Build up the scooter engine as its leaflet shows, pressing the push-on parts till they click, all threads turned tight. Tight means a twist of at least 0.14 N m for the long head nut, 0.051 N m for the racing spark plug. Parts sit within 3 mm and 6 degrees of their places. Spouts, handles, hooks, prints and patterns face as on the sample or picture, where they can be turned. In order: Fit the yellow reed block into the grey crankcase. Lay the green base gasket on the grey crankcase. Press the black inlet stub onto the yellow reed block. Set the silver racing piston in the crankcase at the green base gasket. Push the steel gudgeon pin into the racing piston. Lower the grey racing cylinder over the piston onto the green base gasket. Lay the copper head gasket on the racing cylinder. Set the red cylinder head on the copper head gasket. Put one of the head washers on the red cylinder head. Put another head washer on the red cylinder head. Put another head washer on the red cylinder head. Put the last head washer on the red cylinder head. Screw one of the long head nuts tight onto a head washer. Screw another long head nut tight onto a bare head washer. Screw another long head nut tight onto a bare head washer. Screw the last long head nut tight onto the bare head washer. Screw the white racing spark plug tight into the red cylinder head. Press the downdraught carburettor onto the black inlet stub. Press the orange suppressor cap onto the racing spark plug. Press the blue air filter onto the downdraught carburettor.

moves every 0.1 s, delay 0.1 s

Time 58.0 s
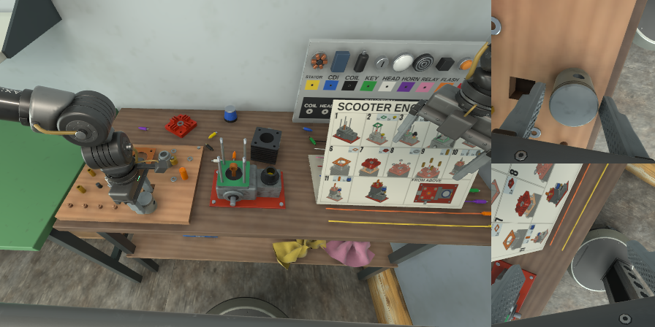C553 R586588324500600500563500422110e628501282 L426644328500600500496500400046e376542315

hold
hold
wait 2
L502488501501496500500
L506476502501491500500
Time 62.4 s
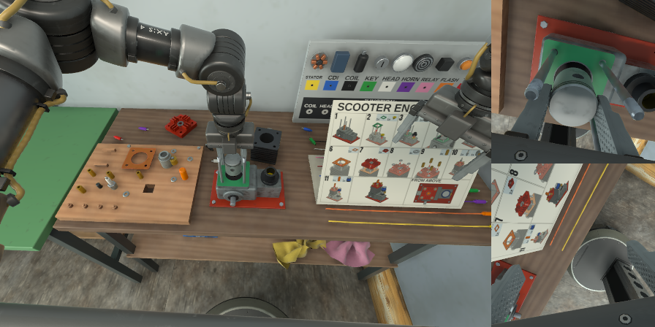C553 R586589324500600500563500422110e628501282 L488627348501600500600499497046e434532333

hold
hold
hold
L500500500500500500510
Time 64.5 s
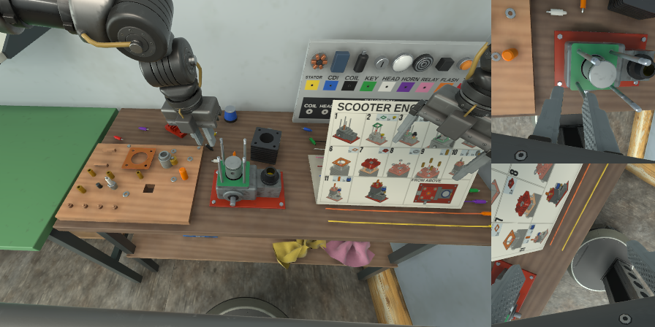C553 R586589324500600500563500422110e629501282 L467606347519598510595484473022e398520323

L448518499509513491500
L447519499509512491500
L447518499509512491500
L446517499510512492500e441528451
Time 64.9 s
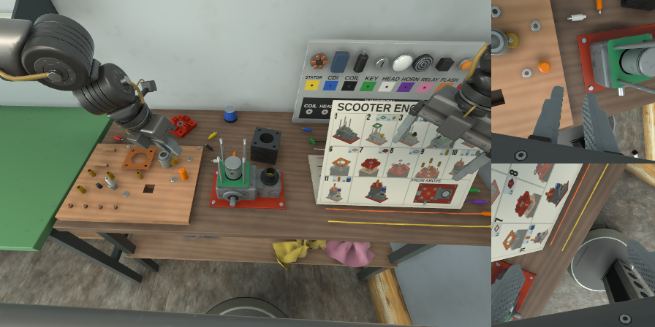C553 R586589324500600500563500422110e628501282 L445614347533593518586478455022e369533308

L447517499511512492500e446527446
L447517499511512493500e453527445
L447517499512511493500e461527445
L446517499512511493500
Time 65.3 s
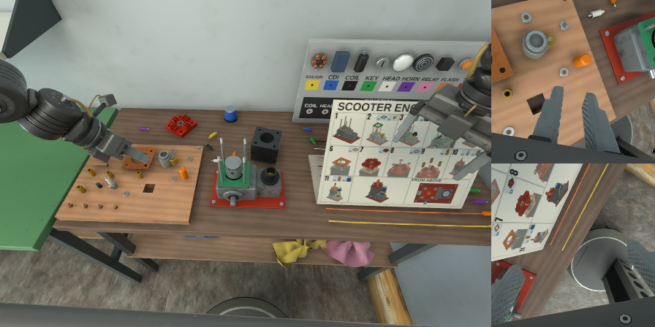C553 R586588324500600500563500422110e628501282 L424620346546585525575477438022e350543286

L446517499512511493500
L447517499513511493500
L447519499514510493500
L449522499514510494500
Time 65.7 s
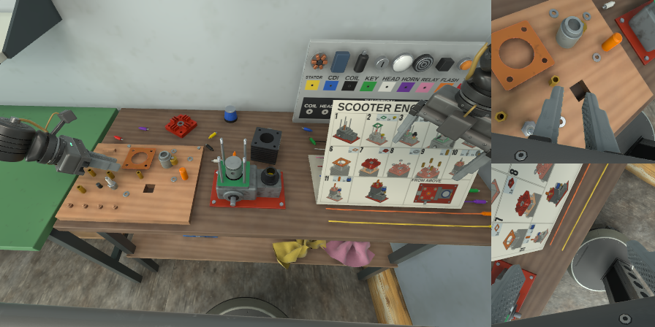C553 R586589324500600500563500422110e629501282 L402628346559574532563483424022e342551268

L455527499514509494500
L463530500514509494500
L477528501514508494500
L489521501514508495500
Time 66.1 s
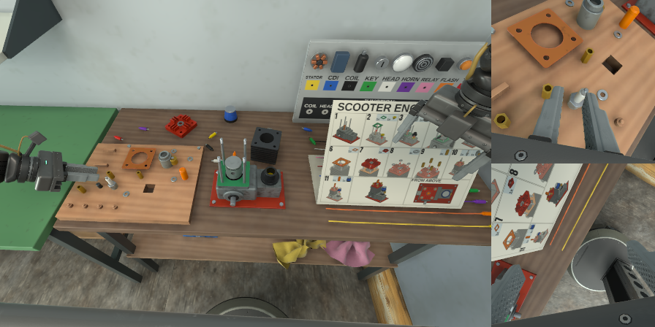C553 R586589324500600500563500422110e629501282 L387639345569562537551494414022e342557265

L498512500509505497500
hold
L501500500501500500500
hold
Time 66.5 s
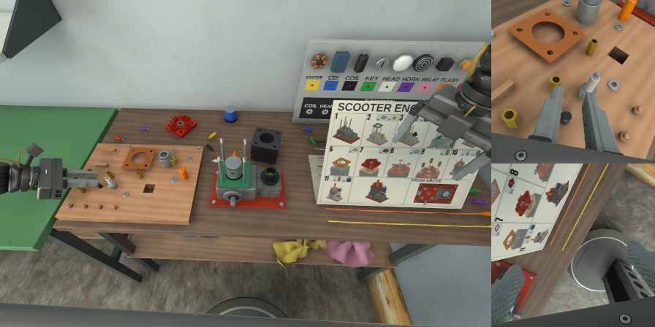C553 R586589324500600500563500422110e628501282 L386642345572557539547500412022e342559266

L500500500
L499504500
L497512500
L496518499
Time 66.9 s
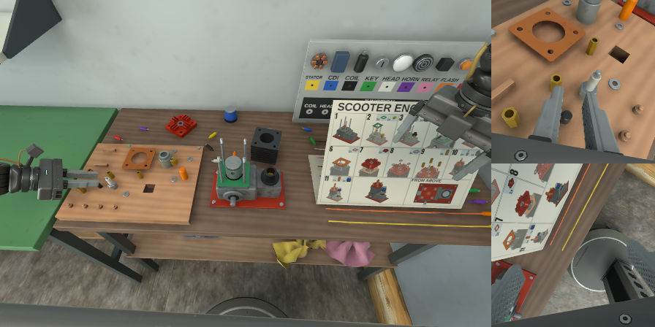C553 R586589324500600500563500422110e628501282 L385644345572557539547500412022e342560267

L498518499
L499512500
L501505500
L500501500
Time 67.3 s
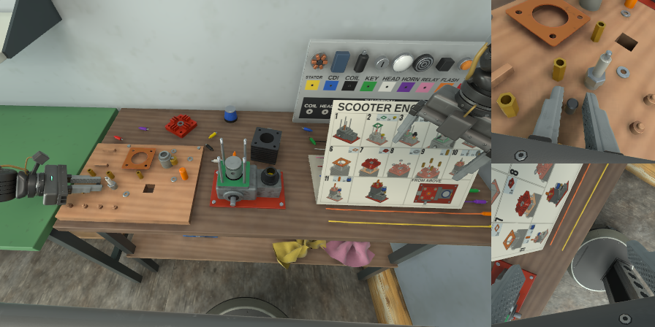C553 R586589324500600500563500422110e629501282 L385650345572557539547500412022e344562269

hold
L500500500500500500478
L500500500
hold
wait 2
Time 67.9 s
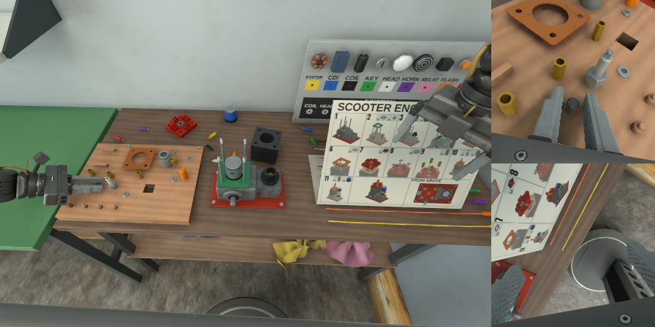C553 R586589324500600500563500422110e628501282 L385650345572557539547500412012e344562270

hold
hold
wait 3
L500488500
L500476500500500501500
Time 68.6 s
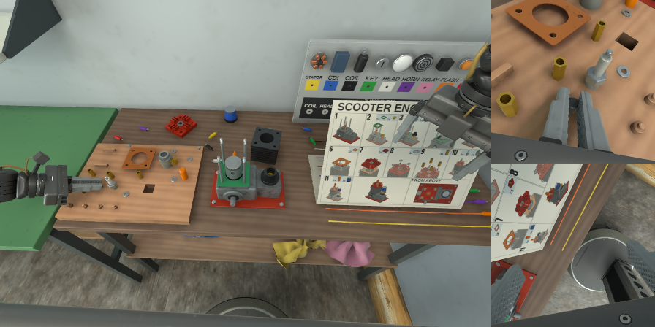C553 R586589324500600500563500422110e628501282 L385649345572557539547500412010e343562269

L501468499501504505500
L502468497501509509500
L505470496502513512500
L508473496502515513500
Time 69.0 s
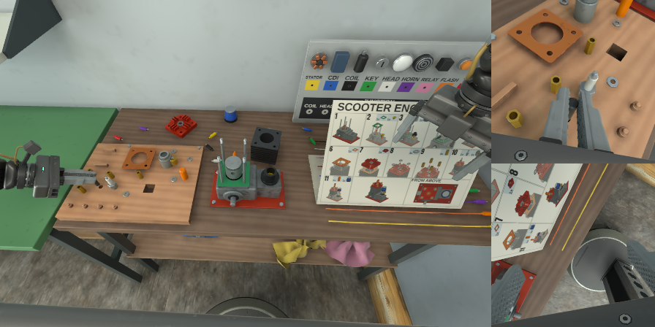C553 R586589324500600500563500422110e628501282 L385637345570563534541505409010e341555265

L513477495502516513500
L518479494503516513500
L522482493504516512500
L525485493504516512500e503486512
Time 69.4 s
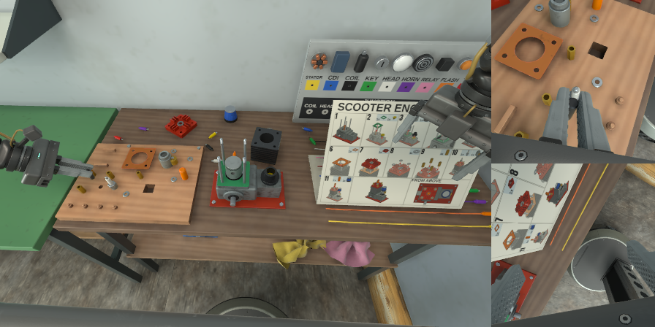C553 R586589324500600500563500422110e628501282 L391628342563574523519514403010e342550267

L530489492504516511500e507487516
L533491492505516511500e507486517
L535495491505516510500e508489519
L536497491506517510500
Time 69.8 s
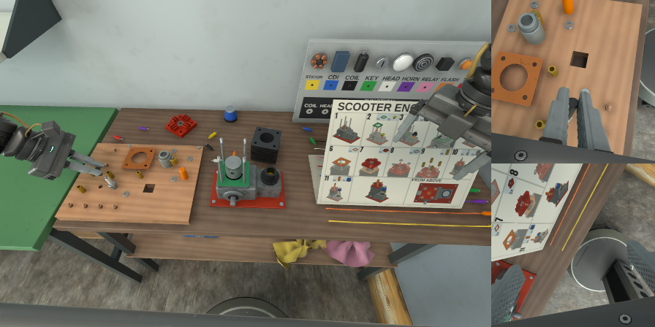C553 R586589324500600500563500422110e628501282 L403624339555582515494522403010e345545274

L537499491507517509500
L537501492507516509500
L537503492507515509500
L537504492508515509500
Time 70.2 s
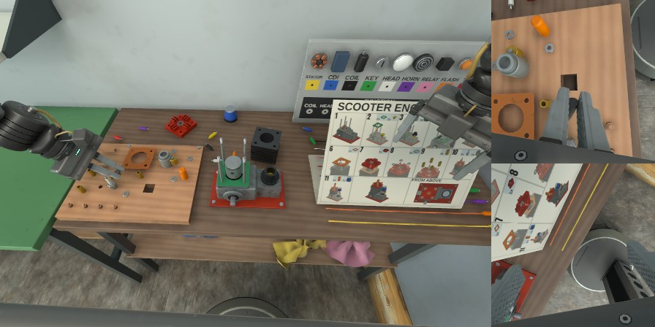C553 R586588324500600500563500422110e628501282 L418624336546588511468528409010e350542284

L537505492509516509500
L536505492509516509500e523490533
L536504493509516509500e528488536
L536504493509515509500e532489537
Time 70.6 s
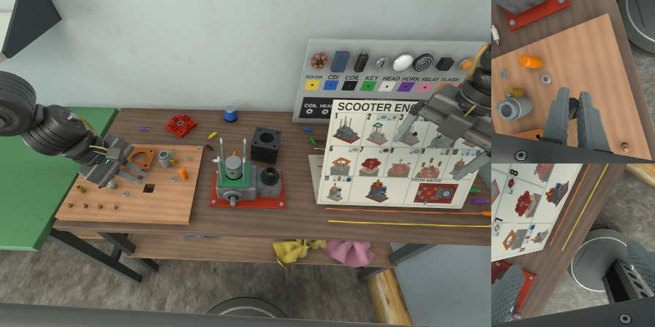C553 R586588324500600500563500422110e628501282 L433626333537592513445532423010e359538298

L537504493509515509500e538492539
L537505493510515509500e543492539
L537504494510514509500
L537504493511514509500
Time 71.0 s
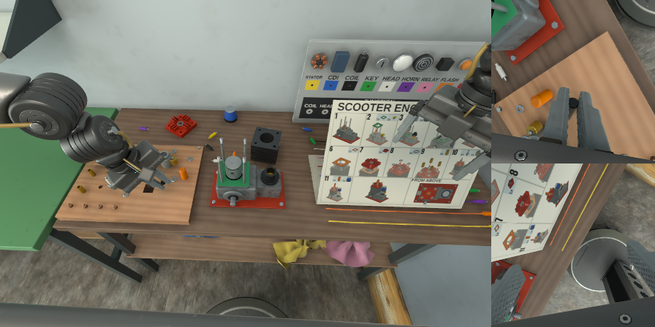C553 R586588324500600500563500422110e628501282 L448628331528594518426533441010e376534314

L537504493511514509500
L537504494511513510500
L537504494511513510500
L536503494511513511500e586489523
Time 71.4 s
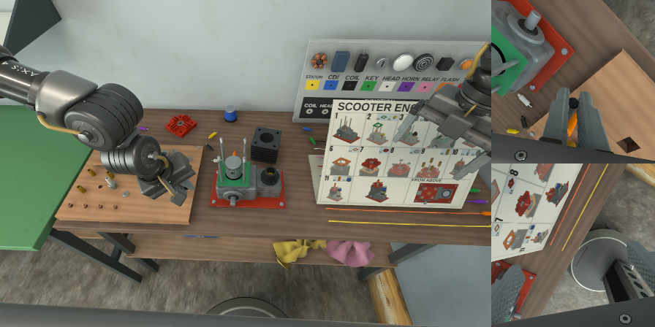C553 R586588324500600500563500422110e628501282 L463629328519594528413529461010e404531328

L536503494511512511500e594488514
L536503494512512511500
L535503495512512511500
L532502496512512511500
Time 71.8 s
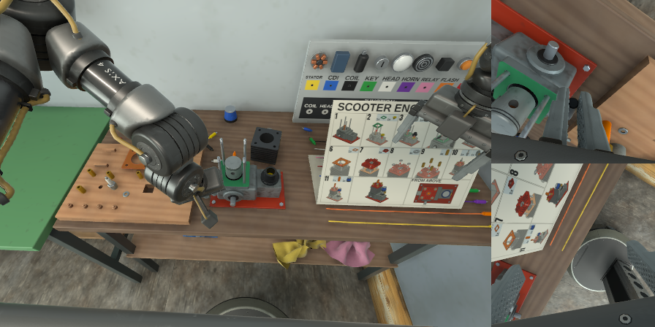C553 R586589324500600500563500422110e628501282 L477631326511591540404520482010e442528332

L525501501512511512500
L518501505512510512500
L510500511510508510500
L504499514507506507500
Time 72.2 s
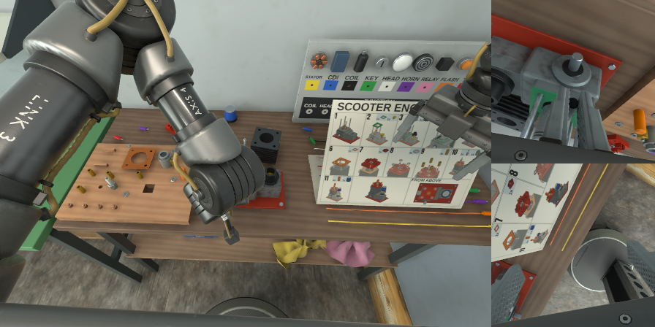C553 R586589324500600500563500422110e628501282 L487631327503584553400505499010e466529326

L500499511504503504500
hold
L499500500
hold
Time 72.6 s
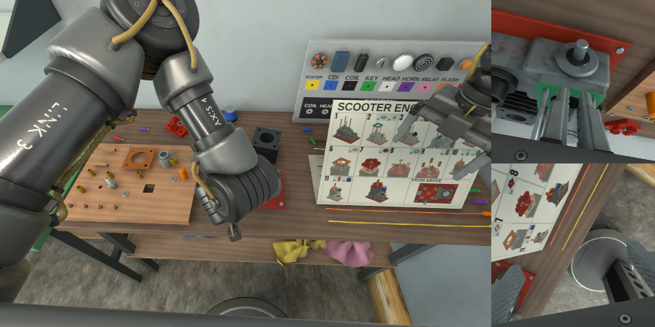C553 R586589324500600500563500422110e628501282 L488631331501582557400500502010e468529325

hold
L500500502
L500501505
L500500506
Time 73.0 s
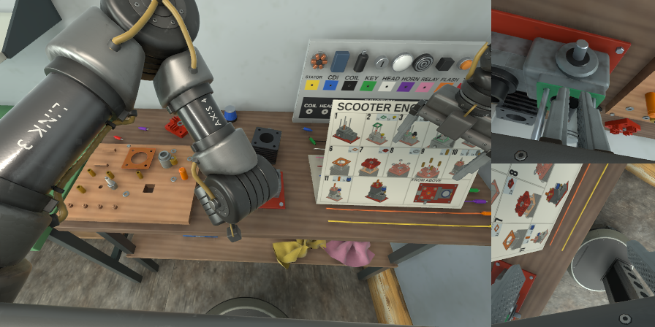C553 R586589324500600500563500422110e628501282 L487631331501582557400500503010e466529326

L500500506
L500499507
L500500507
L500500505
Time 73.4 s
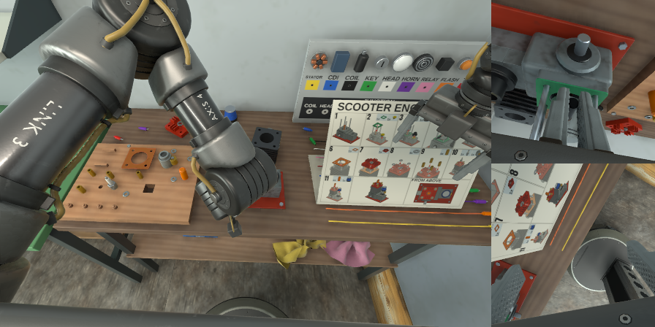C553 R586589324500600500563500422110e628501282 L488631334501582557400500502010e463530327

hold
hold
hold
L500499504
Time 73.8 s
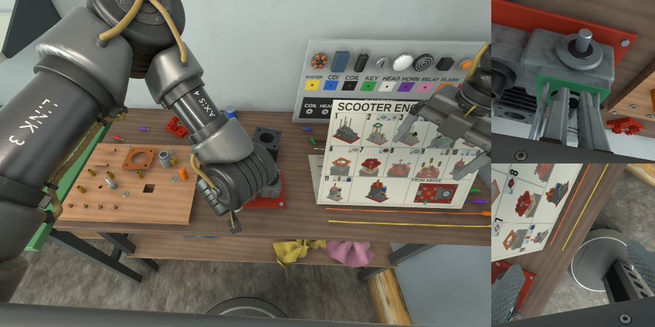C553 R586589324500600500563500422110e628501282 L488631335501582557400500502010e463530327

L500500509
L500500512
L500500511
hold
